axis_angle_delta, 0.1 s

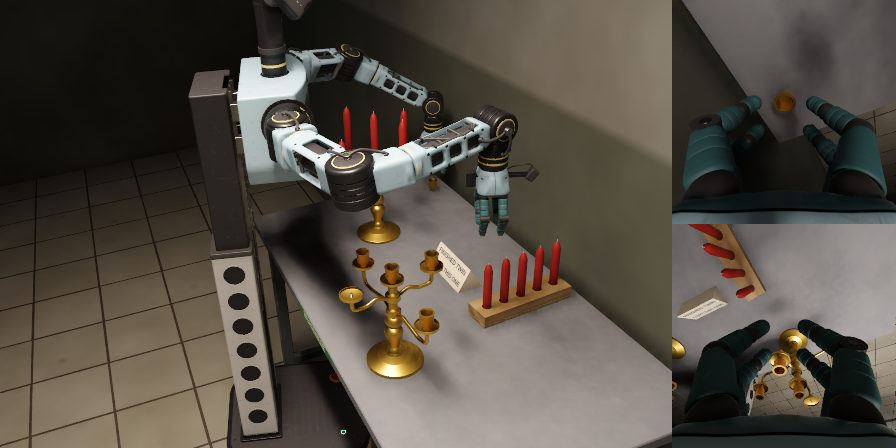R 473 -398 1089, 0 0 -100, -13 -99 0, 28, tips 19 -22 131, 19 22 131, -19 22 131, -19 -23 131. L 522 401 843, 0 0 -100, -98 18 0, 46, tips 18 31 131, 19 -31 131, -19 -31 131, -19 31 132. Base. Camera 92 -1626 1828, 4 87 -50, 99 -9 -7

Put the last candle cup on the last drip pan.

right position: 0.0 0.0 0.0; gripper: 2.8; thumb: 0.0 0.0 0.0; index: 0.0 0.1 0.0; middle: 0.0 0.0 0.0; ring: 0.0 0.0 0.0
left position: 0.0 -0.2 -2.8; rotation: 0.38 -0.20 0.90 1.1; gripper: 4.0; thumb: 0.0 -0.3 0.0; index: 0.0 0.3 0.0; middle: 0.0 0.4 0.0; ring: 0.0 -0.4 0.0
base: 0.0 0.0 0.0
